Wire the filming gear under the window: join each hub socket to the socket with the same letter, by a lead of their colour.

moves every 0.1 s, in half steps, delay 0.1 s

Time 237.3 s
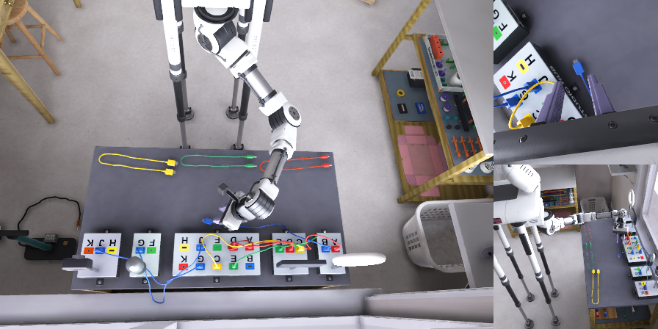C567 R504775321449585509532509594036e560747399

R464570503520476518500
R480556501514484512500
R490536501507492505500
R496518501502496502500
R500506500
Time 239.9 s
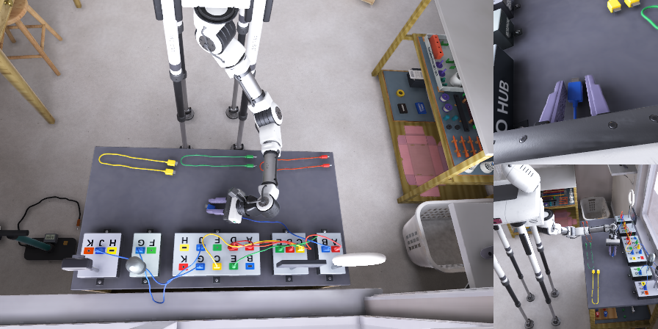C567 R500796335416553512515501599029e552772418

R502502500502506500500
R506502497502512500500
R507502495500516500500
R507500495500514500500
R504500498500508500500
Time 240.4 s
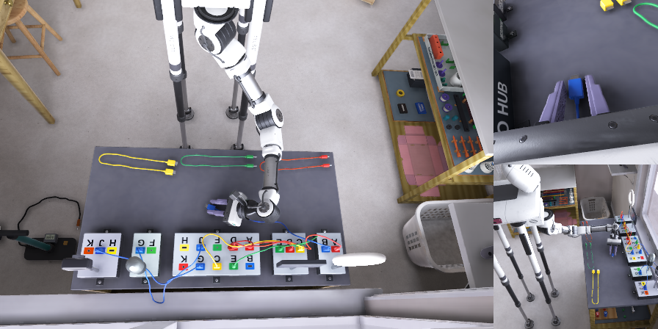C567 R501796334418553521525500597029e553768412

hold
hold
R500500500500500500471
hold
hold
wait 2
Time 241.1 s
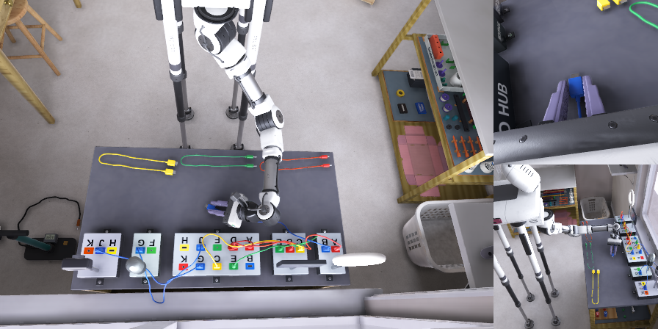C567 R501796334418553522526500597019e553768412

hold
R500498500
R500492500
R500482500498502498500
R502466500491508493500e517480494
R506450497482514486500
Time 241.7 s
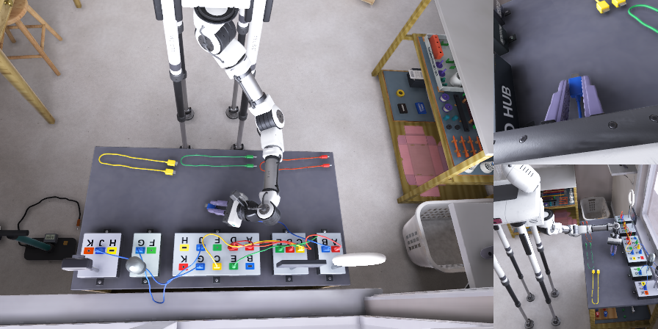C567 R501792334420556522528502596019e554766411

R511438493473520479500
R516432486466526474500
R521430477462530471500e530434468
R525432471462530469500e540412469
R530438464460530469500e537410471
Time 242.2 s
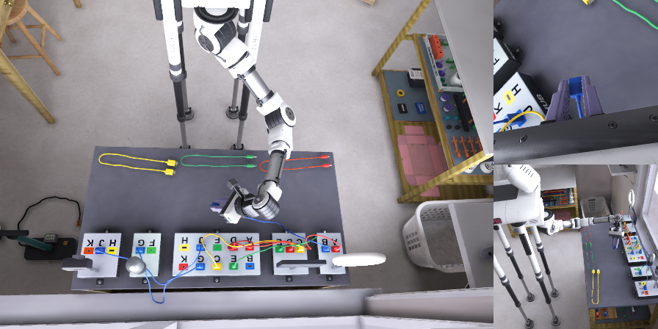C567 R506775329442579518553520583019e562750404

R535442457460530469500
R540450449460530469500
R543454442462530469500
R546462436462528469500
R548468431460528469500e506450487
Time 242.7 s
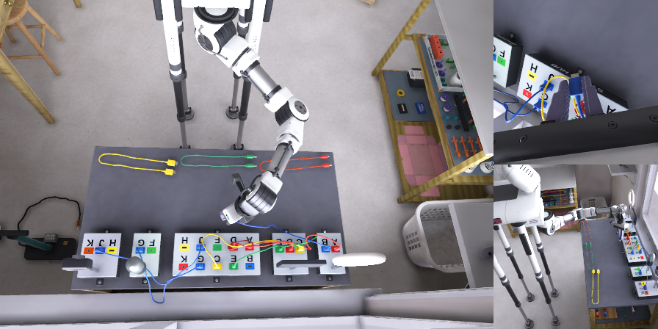C567 R517761315470595498579526555019e566732397

R549476427460530469500e507458493
R551480425460530469500e505468495
R549490425460530469500e502488498
R547496424460530469500e500502502
R543508426462528471500
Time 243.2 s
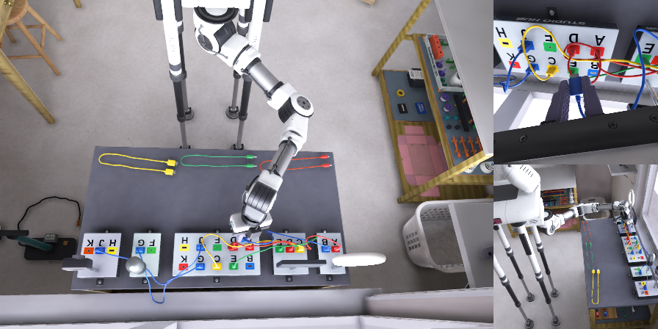C567 R530757295493594467597515521019e567726396

R538520433464526472500
R528538448471520477500
R516554466478514485500
R508568481e498536512
R501570494496502499500e495534509
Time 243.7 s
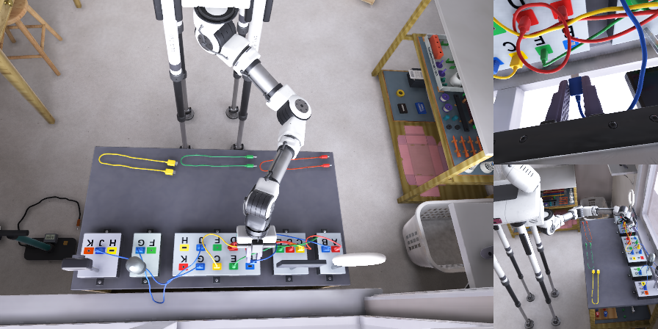C567 R536768283502585447600500504019e566733398

R500564498e495528507
R500554500
R500534500
R498520502
R498510502
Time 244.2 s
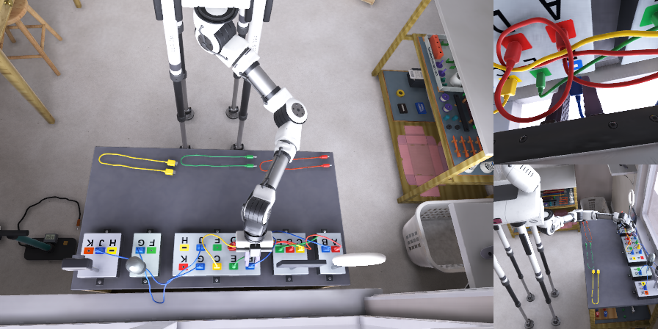C567 R536779283502585447600500503019e565738399

hold
hold
hold
R500506500
R500512500
R500516500
